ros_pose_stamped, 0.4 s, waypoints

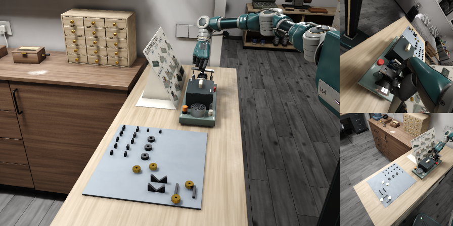R 338 -634 121, 8 -6 -100, 22 97 -4, 8, tips 18 31 107, 18 62 108, 6 45 62, -11 43 56, -22 42 51. Base. Camera 672 781 695, -11 -87 -49, -99 12 2
pose: {position: {x: 0.3381, y: -0.6337, z: 0.1210}, orientation: {x: 0.110, y: 0.993, z: -0.026, w: 0.041}}
gripper: {position: 0.0076}
thumb: {thumb_x: 0.0185, thumb_y: 0.0308, thumb_z: 0.1066}
index: {index_x: 0.0179, index_y: 0.0617, index_z: 0.1076}
middle: {middle_x: 0.0062, middle_y: 0.0452, middle_z: 0.0624}
ring: {ring_x: -0.0105, ring_y: 0.0427, ring_z: 0.0561}
little: {little_x: -0.0218, little_y: 0.0418, little_z: 0.0508}
base: {forward: 0.0000, left: 0.0000, turn_left: 0.000}

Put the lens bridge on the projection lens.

pose: {position: {x: 0.3377, y: -0.6340, z: 0.1173}, orientation: {x: 0.110, y: 0.993, z: -0.031, w: 0.040}}
gripper: {position: 0.0000}
thumb: {thumb_x: 0.0185, thumb_y: 0.0341, thumb_z: 0.1053}
index: {index_x: 0.0189, index_y: 0.0566, index_z: 0.1053}
middle: {middle_x: 0.0062, middle_y: 0.0448, middle_z: 0.0627}
ring: {ring_x: -0.0103, ring_y: 0.0425, ring_z: 0.0560}
little: {little_x: -0.0212, little_y: 0.0414, little_z: 0.0510}
